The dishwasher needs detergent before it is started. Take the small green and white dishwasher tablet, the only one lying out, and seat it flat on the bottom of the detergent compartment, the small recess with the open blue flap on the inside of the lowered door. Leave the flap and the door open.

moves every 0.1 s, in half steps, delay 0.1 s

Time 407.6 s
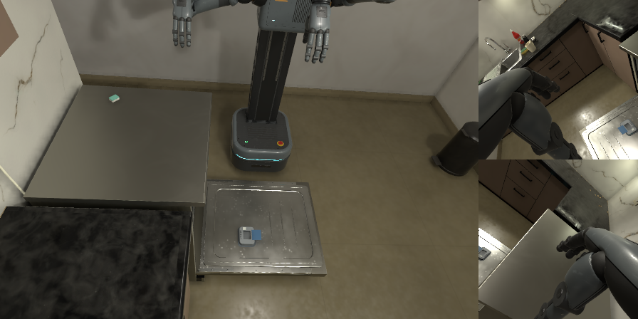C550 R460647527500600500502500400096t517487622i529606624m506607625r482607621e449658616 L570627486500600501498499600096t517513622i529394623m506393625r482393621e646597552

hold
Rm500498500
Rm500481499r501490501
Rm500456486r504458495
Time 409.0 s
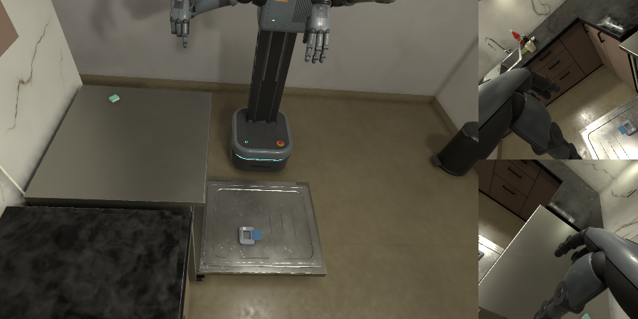C550 R456650526502600498487498401053t517497624i527590624m506544575r487540567e450661619 L570627486500600501498499600096t517513622i529394623m506393625r482393621e646597552

R462526494493536497500t500509494i499489486
R462526494493536497500t500512487i499489486
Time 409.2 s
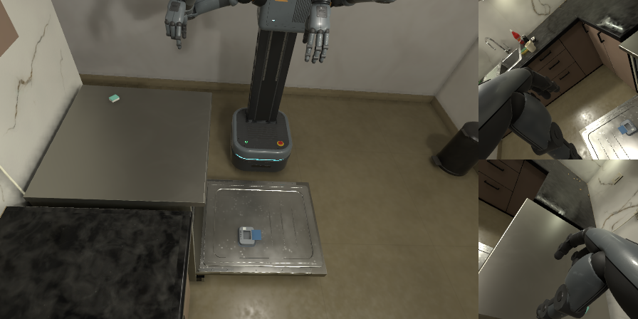C550 R452653525503600495473496404043t517504622i527582617m506544575r487540567e451662621 L569627486500600501498499600096t517513622i529394623m506393625r482393621e646597552

R464526494493534497500t500512486i499492492
R464528494495534497500t500511489i500497497
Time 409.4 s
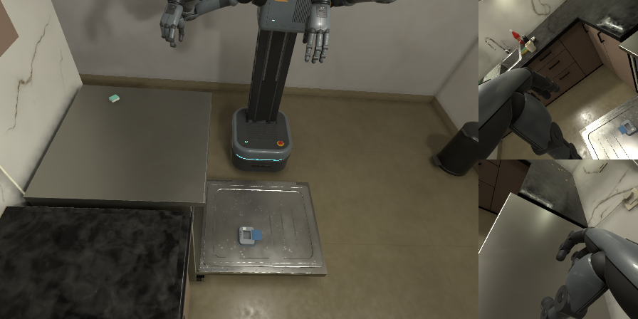C550 R446657524503600492458494410029t517514611i527575609m506544575r487540567e451664622 L570627486500600501498499600096t517513622i529394623m506393625r482393621e646597552

R464528494495536497500t500500499
R464526494493536497500t500506500i499493498m500500498r500500498
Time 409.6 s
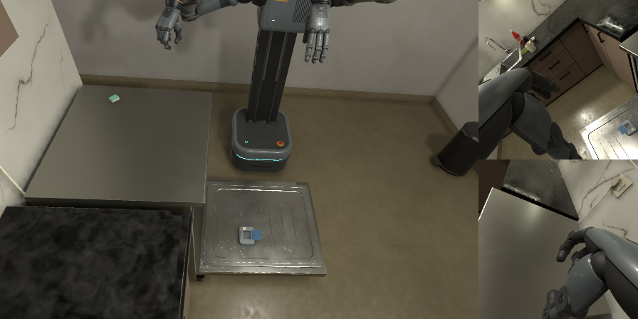C550 R443659524503599491448494415027t517516609i527575609m506544575r487540567e452665623 L570627486500600501498499600096t517513622i529394623m506393625r482393621e646597552

R464526494493534497500t500502499i500499500m500500501r500500501
R464528494495534497500t501510496i500494499m500500499r500500499
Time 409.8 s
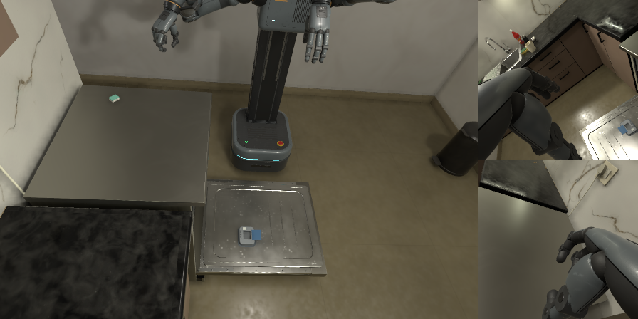C550 R439662523503599488437492422023t517518609i526571608m506544574r487540566e453666624 L570627486500600501498499600096t517513622i529394623m506393625r482393621e646597552

R464528494495536497500t501515494i499490496m500500497r500500497
R464526494493536497500t500499500i500502501m500500501r500500501
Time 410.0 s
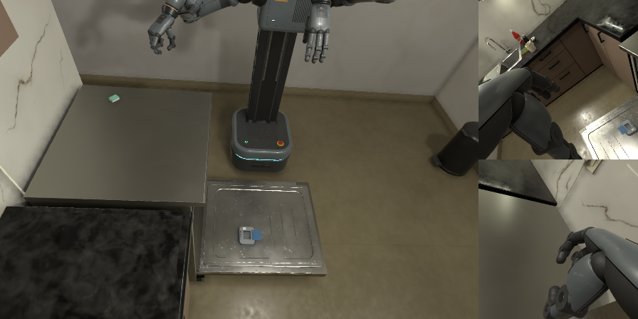C550 R435665522503599486427492432014t518525607i526568607m506544573r487540565e453667623 L570627486500600501498499600096t517513622i529394623m506393625r482393621e646597552

R464526494493536497500m500500502r500500502
R464526494493536497500r500500502e501502494
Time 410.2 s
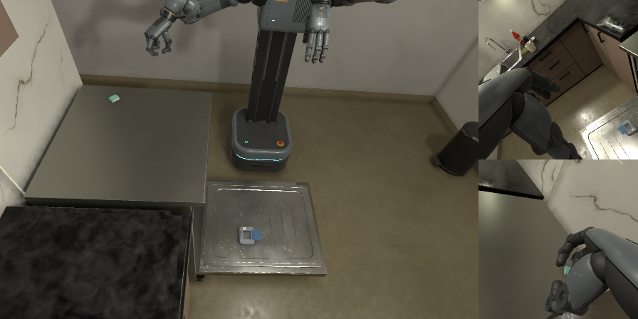C550 R431668521502598483418491443018t518523607i526571609m506544574r487540566e454668623 L570627486500600501498499600096t517513622i529394623m506393625r482393621e646597552

R464526494495534497500
R464526494495534497500i500501500
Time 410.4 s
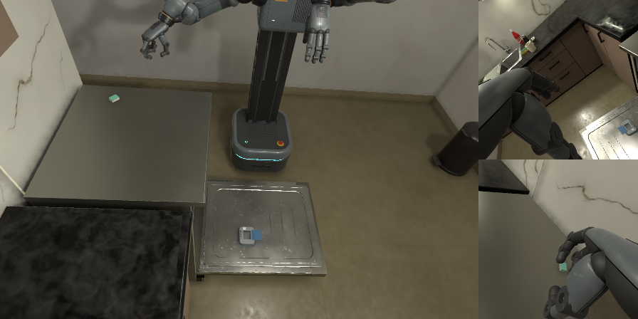C550 R427671521500598481411491454023t517520608i526573609m506544575r487540567e454668622 L570627486500600501498499600096t517513622i529394623m506393625r482393621e646597552

R463528492493536497500
R463528492493536497500
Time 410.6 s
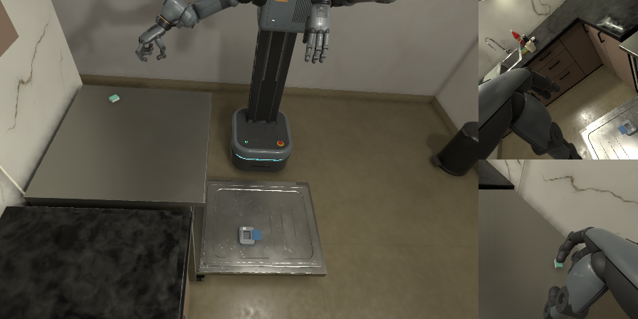C550 R423674520499598478406492467023t517519608i526574609m506544575r487540567e454669620 L570627486500600501498499600096t517513622i529394623m506393625r482393621e646597552

R464526494495534497500
R464526494495534497500
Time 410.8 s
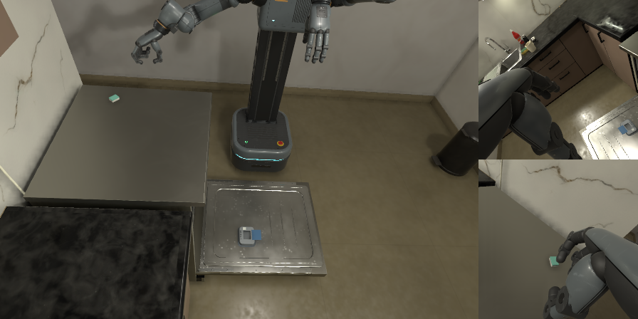C550 R419677519497597477402492480023t517519608i526574609m506544575r487540567e454670617 L570627486500600501498499600096t517513622i529394623m506393625r482393621e646597552

R462526494495536497500
R464526494493536497500e503502475
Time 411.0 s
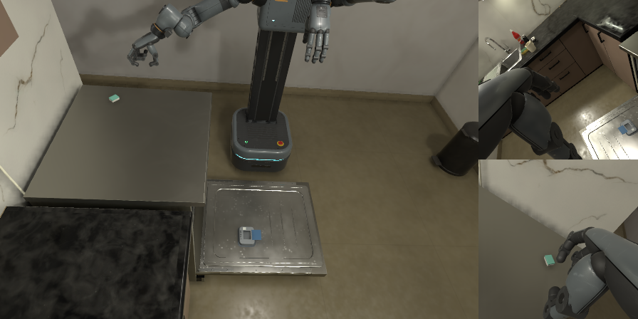C550 R414680518495597475400494494023t517519608i526574609m506544575r487540567e455671614 L570627486500600501498499600096t517513622i529394623m506393625r482393621e646597552

R466526493494534499500e503500475
R464526494496536499500e503502469
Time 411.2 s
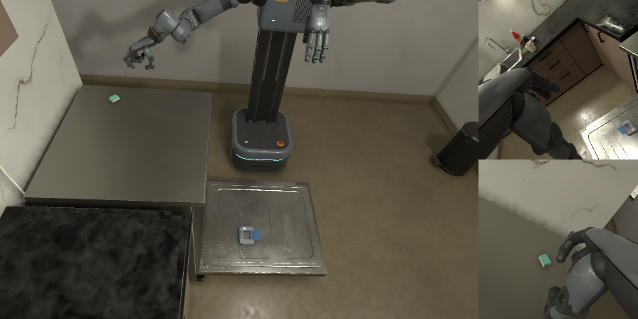C550 R410683517492596474400494507023t517519608i526574609m506544575r487540567e455671611 L569627486500600501498499600096t517513622i529394623m506393625r482393621e646597552

R464526494495536497500
R463526492493534497500
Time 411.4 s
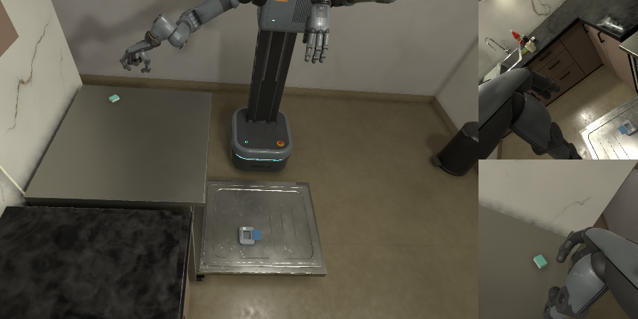C550 R405687516489596473403496524023t517519608i526574609m506544575r487540567e456671607 L570627486500600501498499600096t517513622i529394623m506393625r482393621e646597552

R463528492493534497500
R464526494493536497500
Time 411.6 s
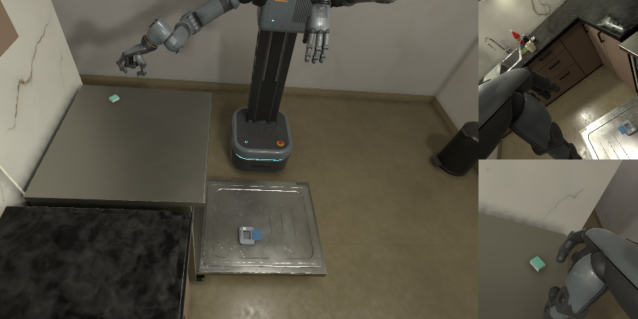C550 R401690515487595472407498537023t517519608i526574609m506544575r487540567e457672603 L570627486500600501498499600096t517513622i529394623m506393625r482393621e646597552

R464526494495536497500
R463526492495534497500
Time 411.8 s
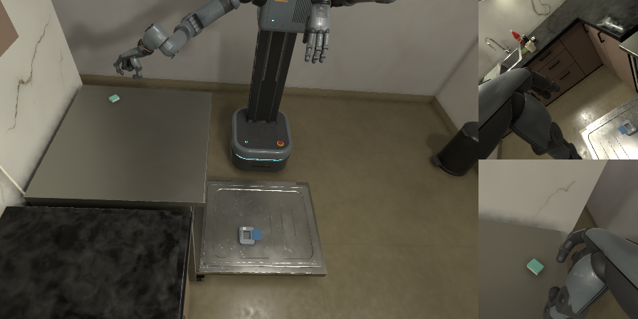C550 R398692515485595473411499546023t517519608i526574609m506544575r487540567e458672598 L570627486500600501498499600096t517513622i529394623m506393625r482393621e646597552

R463526492493536497500
R463526492493536497500
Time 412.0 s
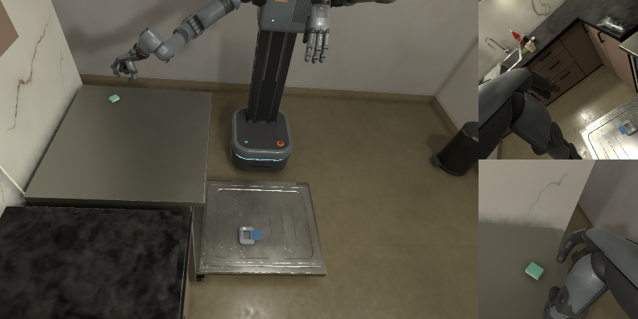C550 R394695514483595473419502558023t517519608i526574609m506544575r487540567e460671592 L570627486500600501498499600096t517513622i529394623m506393625r482393621e646597552

R464526494493534497500
R466522493495532497500
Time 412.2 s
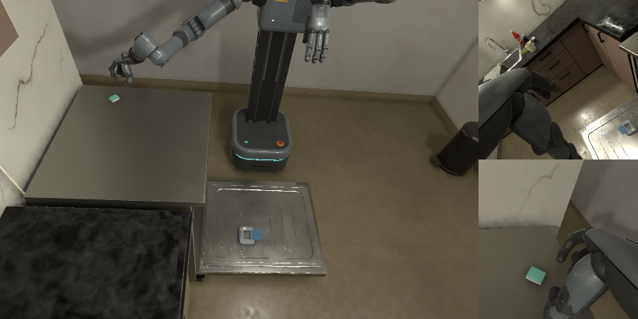C550 R390698513480594473427504568023t517519608i526574609m506544575r487540567e461669586 L570627486500600501498499600096t517513622i529394623m506393625r482393621e646597552

R476514495496522499500
R491506498498510500500
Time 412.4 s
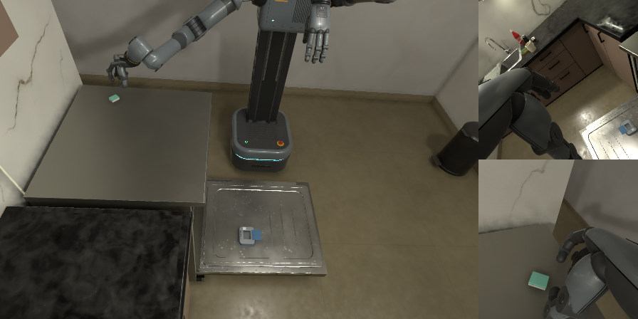C550 R387700512479594474434506575023t517519608i526574609m506544575r487540567e463667581 L569627486500600501498499600096t517513622i529394623m506393625r482393621e646597552

hold
hold
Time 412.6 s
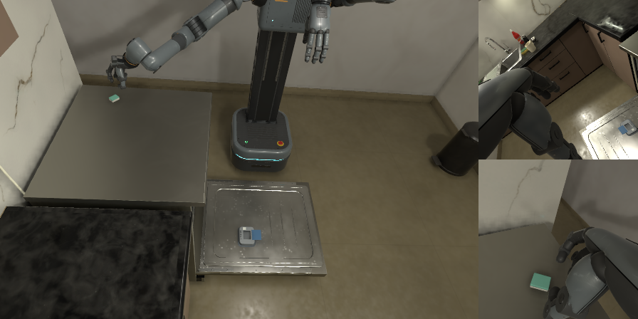C550 R387700512478594474435506576023t517519608i526574609m506544575r487540567e463667581 L570627486500600501498499600096t517513622i529394623m506393625r482393621e646597552

hold
hold
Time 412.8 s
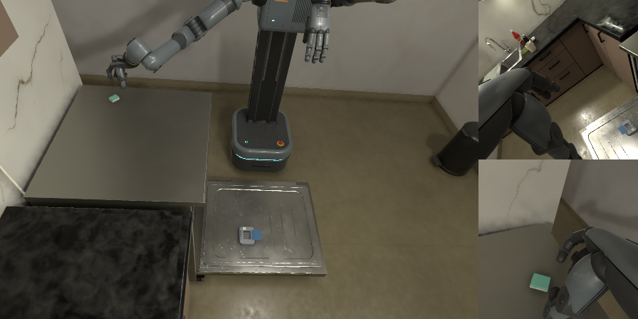C550 R387700513478594474435506575023t517519608i526574609m506544575r487540567e463667581 L570626486500600501498499600096t517513622i529394623m506393625r482393621e646597552

R491516496
R480534492
